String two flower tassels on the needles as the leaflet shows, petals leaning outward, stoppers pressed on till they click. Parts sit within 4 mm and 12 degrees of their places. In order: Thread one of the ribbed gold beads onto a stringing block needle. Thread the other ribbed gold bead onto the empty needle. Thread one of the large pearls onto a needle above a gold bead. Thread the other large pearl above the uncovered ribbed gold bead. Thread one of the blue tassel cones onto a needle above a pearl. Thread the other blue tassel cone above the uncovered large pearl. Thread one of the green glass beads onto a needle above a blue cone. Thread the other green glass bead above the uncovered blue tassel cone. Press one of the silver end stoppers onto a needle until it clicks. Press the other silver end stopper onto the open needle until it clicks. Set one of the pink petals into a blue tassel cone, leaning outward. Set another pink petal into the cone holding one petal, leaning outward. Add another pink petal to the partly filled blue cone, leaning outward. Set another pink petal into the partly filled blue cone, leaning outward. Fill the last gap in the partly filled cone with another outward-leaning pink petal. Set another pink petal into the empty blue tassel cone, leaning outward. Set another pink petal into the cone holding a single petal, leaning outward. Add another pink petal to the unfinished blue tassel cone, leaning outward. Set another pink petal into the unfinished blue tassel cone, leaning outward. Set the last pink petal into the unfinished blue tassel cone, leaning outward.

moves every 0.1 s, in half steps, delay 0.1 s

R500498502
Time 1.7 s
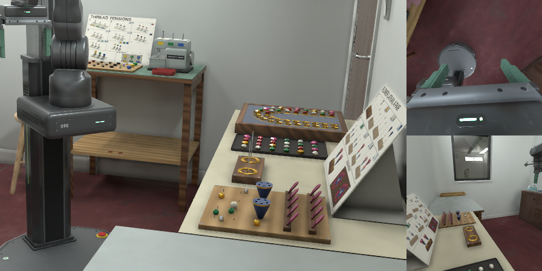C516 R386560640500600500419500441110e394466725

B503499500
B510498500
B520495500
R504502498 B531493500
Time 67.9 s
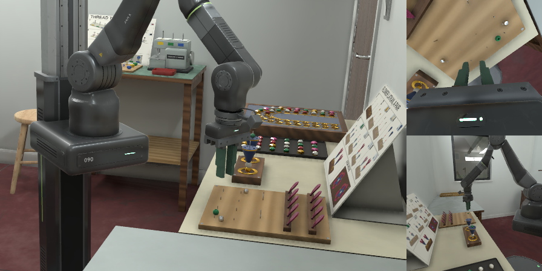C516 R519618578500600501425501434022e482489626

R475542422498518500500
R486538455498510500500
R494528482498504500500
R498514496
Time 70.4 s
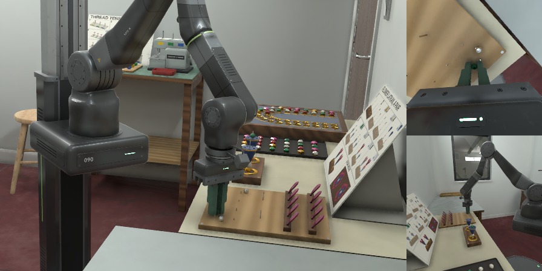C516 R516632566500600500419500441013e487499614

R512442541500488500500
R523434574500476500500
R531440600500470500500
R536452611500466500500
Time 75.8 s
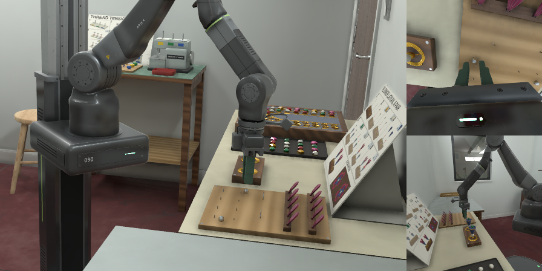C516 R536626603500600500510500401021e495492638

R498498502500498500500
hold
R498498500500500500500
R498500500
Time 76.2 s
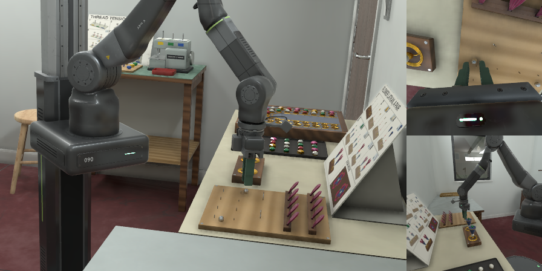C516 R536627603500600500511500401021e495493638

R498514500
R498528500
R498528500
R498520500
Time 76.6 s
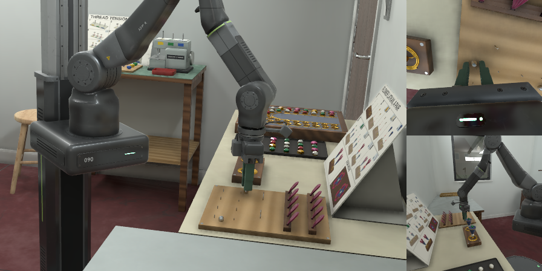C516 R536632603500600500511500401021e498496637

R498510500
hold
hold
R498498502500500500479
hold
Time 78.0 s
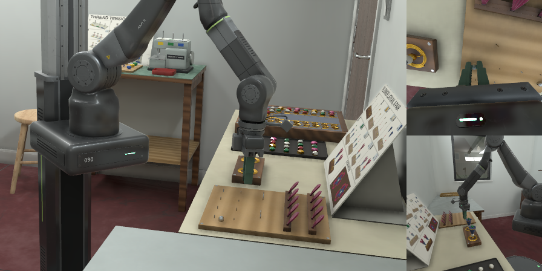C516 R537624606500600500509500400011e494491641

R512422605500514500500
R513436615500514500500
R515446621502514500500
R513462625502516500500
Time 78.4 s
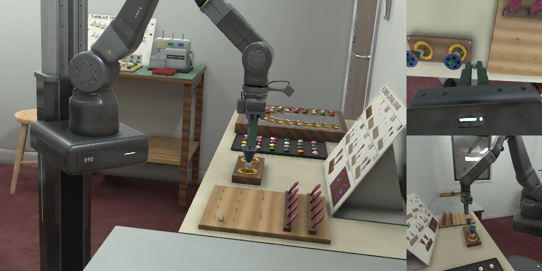C516 R540606632500600499498499400011e482478661

R513478625502516500500
R513496617502514500500
R513512597502512500500
R507524560502508500500
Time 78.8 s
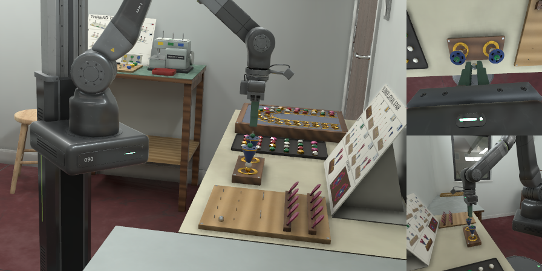C516 R543602656500600499488499401011e480477670

R502528524
R498520504
hold
hold
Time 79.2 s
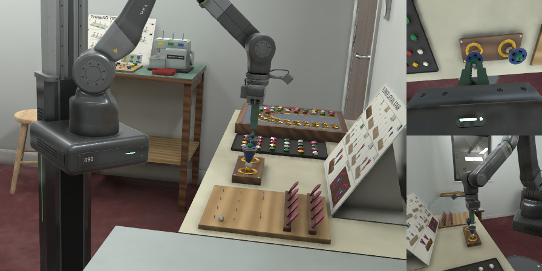C516 R544607664500600500484500401011e483479674

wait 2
R500500500
R500502500
R498506500
R498510500
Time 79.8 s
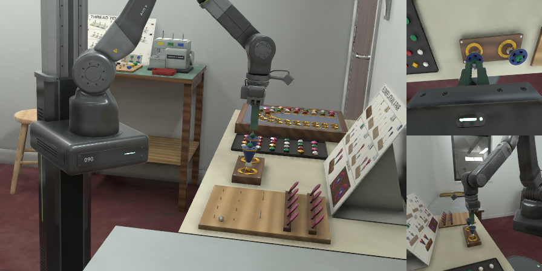C516 R544607664500600500484500401011e483479674

R498510500
R498506500
R498502500
hold
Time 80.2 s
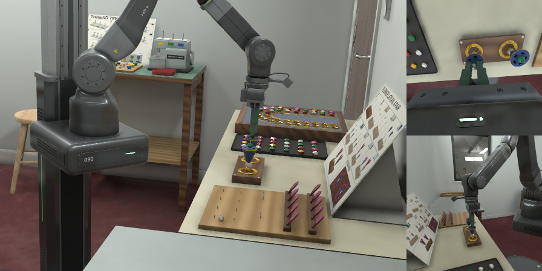C516 R544609664500600500484500401011e485480674

hold
R498504498
R498508498
R498510500
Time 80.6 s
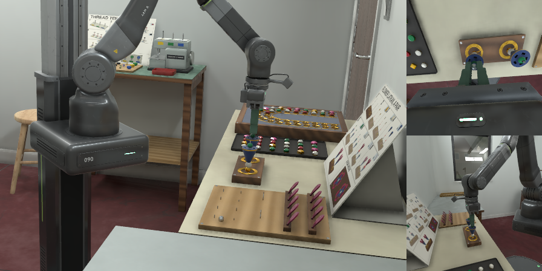C516 R544610664500600500484500401011e485480674

R498514500
R498516500
R498516500
hold
hold
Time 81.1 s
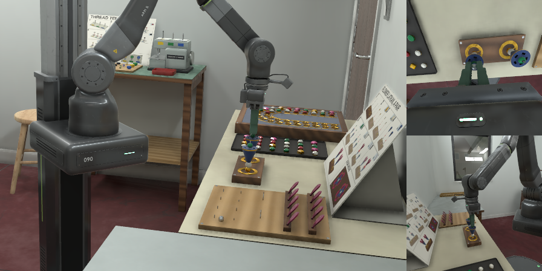C516 R544610664500600500484500401011e486480674

R498506500
R498496500
R498494500
hold
hold
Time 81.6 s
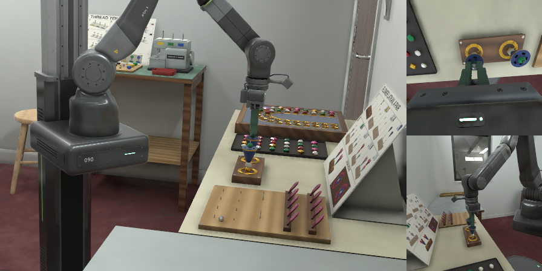C516 R544610664500600500484500401011e485480674

R498496500
R498498500500500500510
hold
hold
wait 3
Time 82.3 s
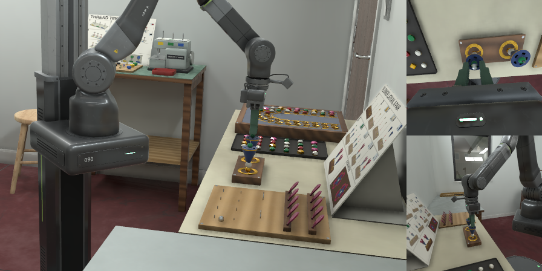C516 R544610664500600500484500401021e485480674

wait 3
R498480496
R495462486
R485464447
R477476408
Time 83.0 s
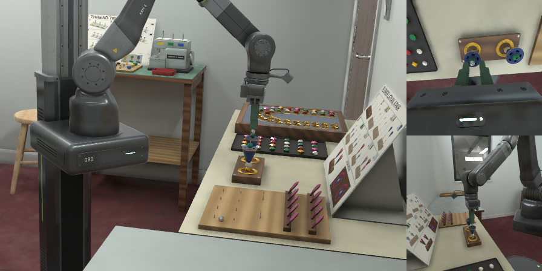C516 R543604659500600500484500401021e481478671

R471496384
R469512376
R468520372
R468522372
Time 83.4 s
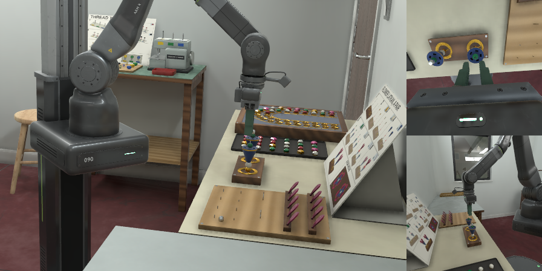C516 R537605636500600501484501401021e480477662

R468522374
R466524375
R466524375
R468524374
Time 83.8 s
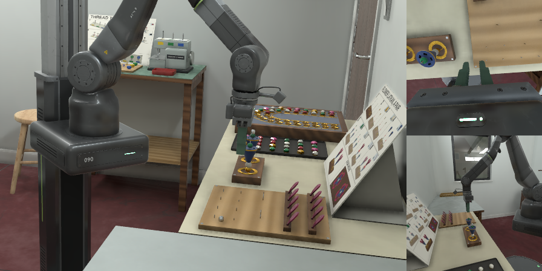C516 R530611605500600501484501401021e483482643

R468524374
R468526374
R468526374
R469528378
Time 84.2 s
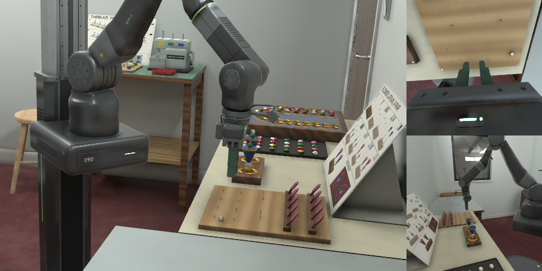C516 R523617577500600501484501401021e484490626

R472534394
R478538414
R487536449
R494530480
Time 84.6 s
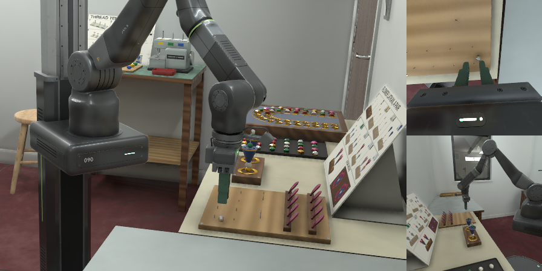C516 R518625558500600501484501401021e485499613

R500516496
hold
hold
hold
hold
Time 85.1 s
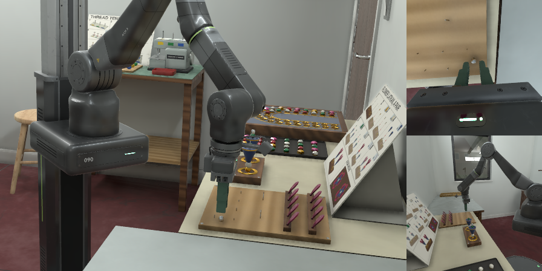C516 R518627557500600500484500401021e486500612

R500516502
R500532502
R500532502
R498520502
R498508502
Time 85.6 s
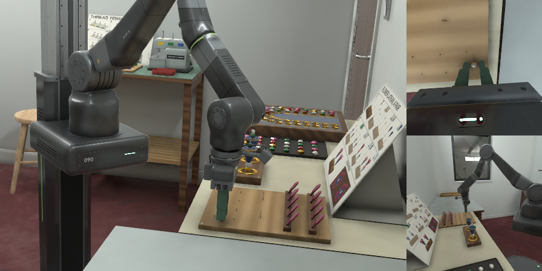C516 R519632558500600500484500401021e488503610

R498502500
hold
R498500500500500500479
hold
hold
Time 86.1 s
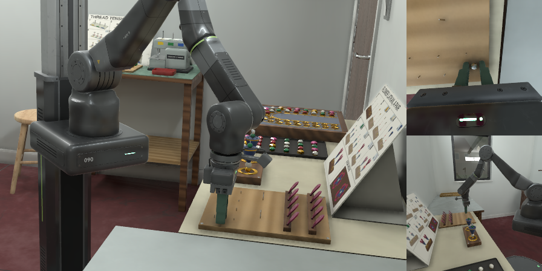C516 R518634558500600500484500401021e488504609

hold
hold
hold
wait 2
R500480502
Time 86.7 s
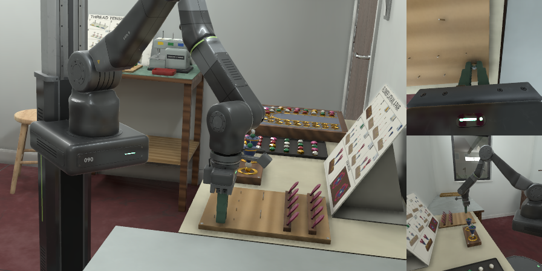C516 R518634558500600500484500401011e488504609

R501462508
R507444535
R516436569
R523444594
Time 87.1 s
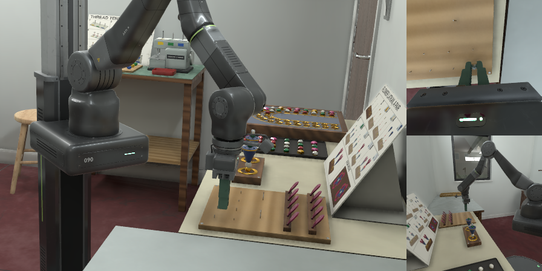C516 R520625563500600500484500401011e486499614

R526458606
R528464612
R529466614
R529468614
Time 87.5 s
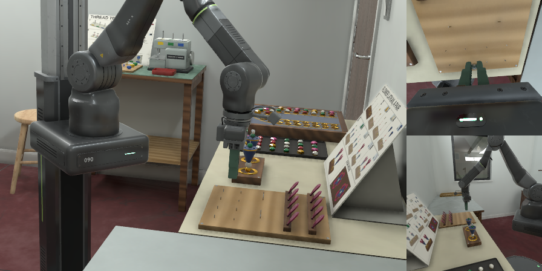C516 R527614589500600499484499401011e484486634

R528468612
R526466612
R527466614
R527468614
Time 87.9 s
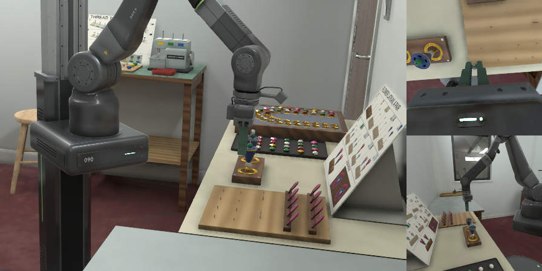C516 R533607614500600499484499401011e482480649

R528472610
R525486598
R519500579
R510514545
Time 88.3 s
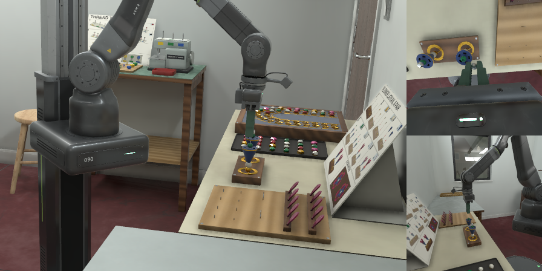C516 R539604636500600499484499401011e481478661

R502522518
hold
R500504500
hold
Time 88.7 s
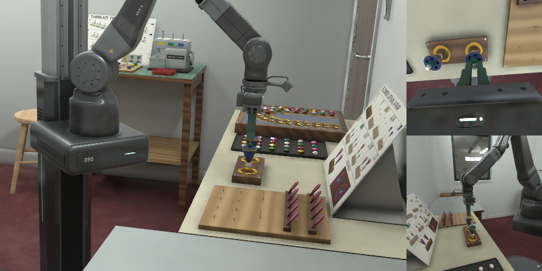C516 R539607638500600500484500401011e483479661

hold
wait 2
R496500500
R496504500
R498508500
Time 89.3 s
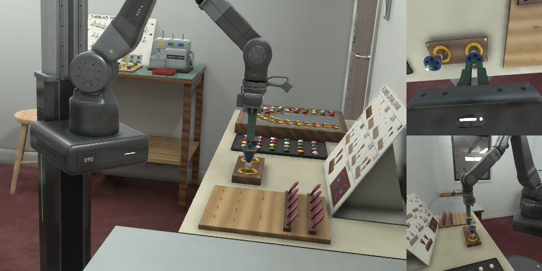C516 R539608638500600500484500401011e483479661

R498510500
R498508500
hold
hold
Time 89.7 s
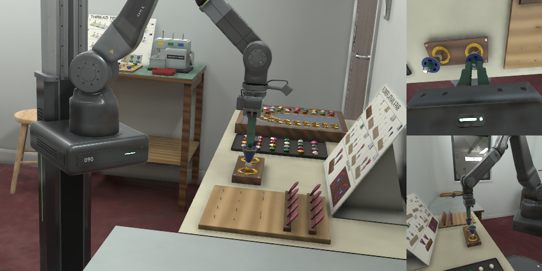C516 R540610638500600500484500401011e485480661

hold
R498504500
R498510500
R498510500
R498514500
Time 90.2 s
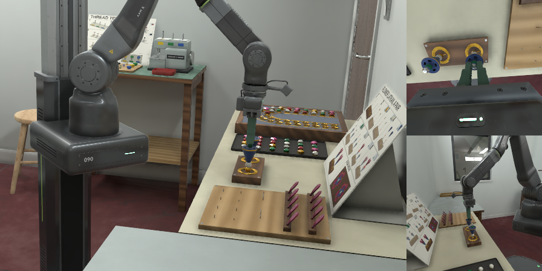C516 R540610638500600500484500401011e485480661

R498516500
R498518500
hold
hold
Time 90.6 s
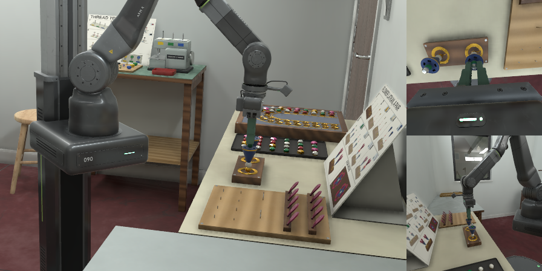C516 R540610638500600500484500401011e485480661

R498506500
R498496500
R498494500
hold
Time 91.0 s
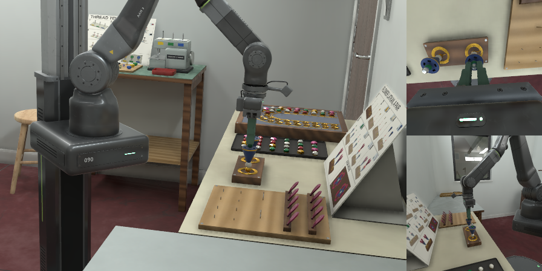C516 R540610638500600500484500401011e485480661

hold
R498496500
R498498500500500498510
hold
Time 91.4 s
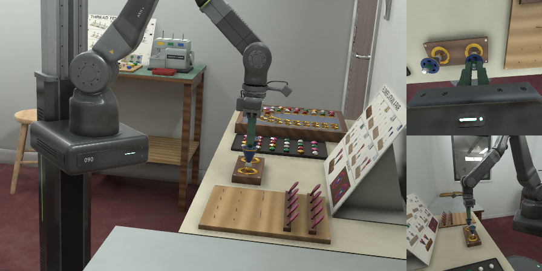C516 R540610638500600500484500401011e485480661

hold
hold
hold
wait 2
R498480498
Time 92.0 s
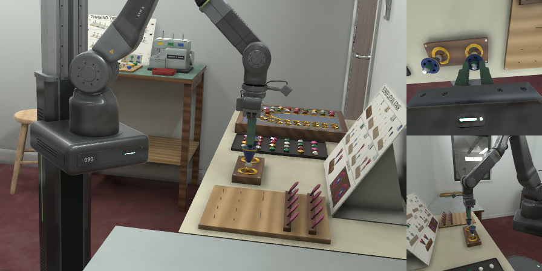C516 R540610638500600500484500401021e485480661

R503464492
R525468464
R548486433500500500511
R562508412
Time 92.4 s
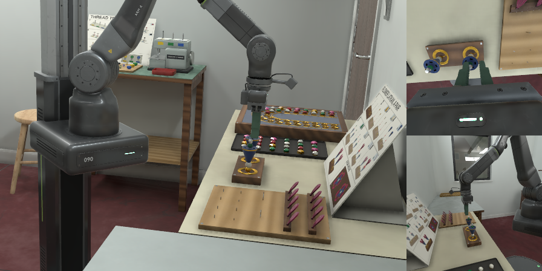C516 R544604633501600500484500401021e483479660

R567526403
R569534401500500500500
R568538405
R557542418
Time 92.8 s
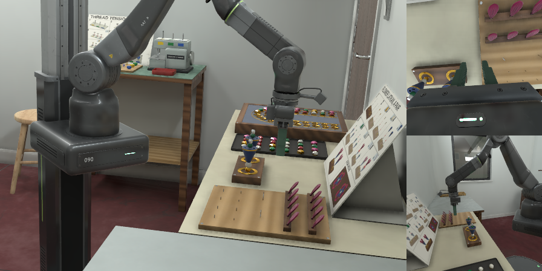C516 R559610612500600500484500401032e496490648

R543544438
R525538464
R509530485
R500514498
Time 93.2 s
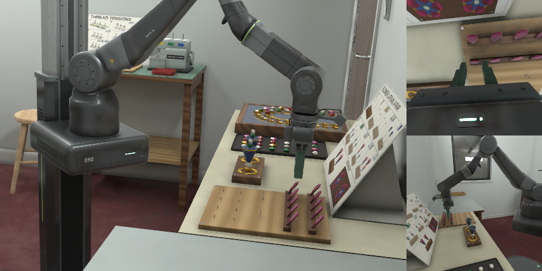C516 R568620600500600500484500401032e506503640

hold
hold
hold
R498516502
R498530502
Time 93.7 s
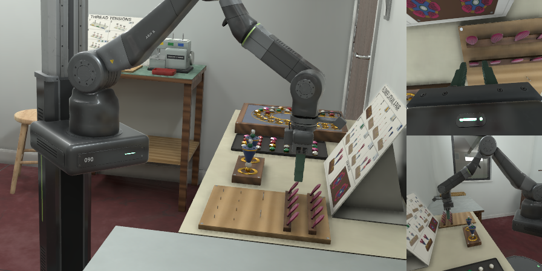C516 R568621600500600500484500401032e507505639

R496530502
R496518500
R498508500
R498502500
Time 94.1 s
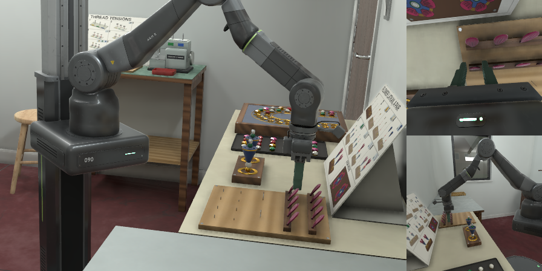C516 R567627600500600500484500401032e509507638

hold
R498498500500500500486
R498498500
hold
hold
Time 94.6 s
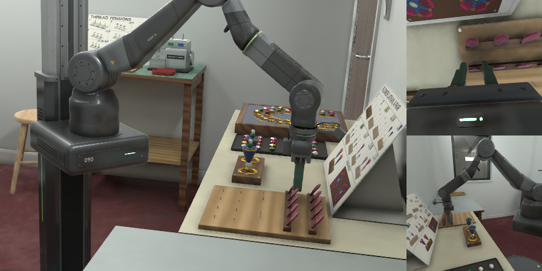C516 R568627600500600500484500401030e509508638

hold
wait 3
R498480500
R494458505500506500500
R484438526500532500500
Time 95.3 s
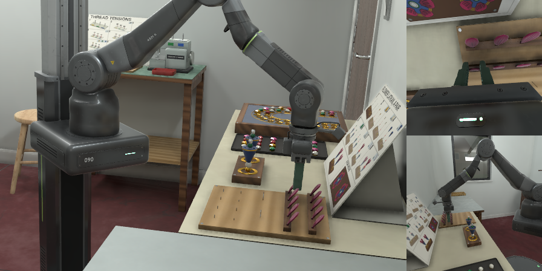C516 R568626600500600500484500401023e509507639

R473430551500562500500
R464436568500582500500
R459450574500594500500
R459460574500598500500
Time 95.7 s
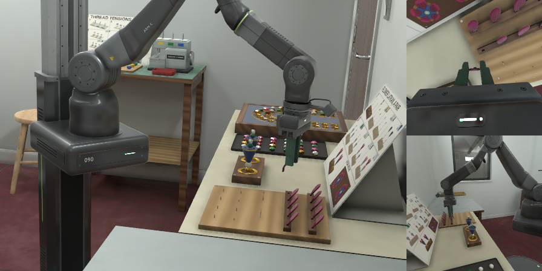C516 R563613610500600500446500416023e500495646

R459464576502596500500
R459466576502596500500
R457468576502598500500
R459470576500598500500
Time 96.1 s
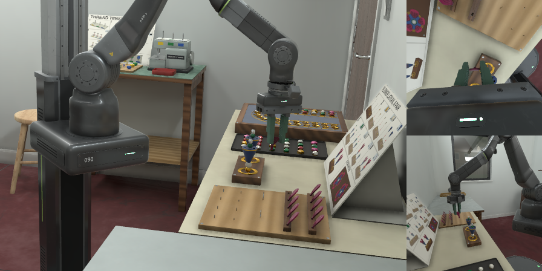C516 R553604628500600500401500484023e488482658

R459472576500598500500
R459476576502598500500
R459482574502596500500
R459488574502596500500
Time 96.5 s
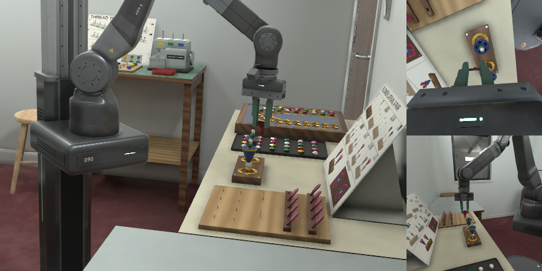C516 R545599643501600500412501547023e480477664

R460496572500594500500
R465514561500580500500
R474530547502560500500
R486534523502534500500
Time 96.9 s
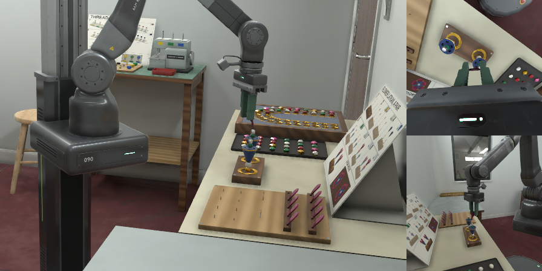C516 R536600660500600499466501594023e474474672

R495528507
R498516500
R498504498
hold
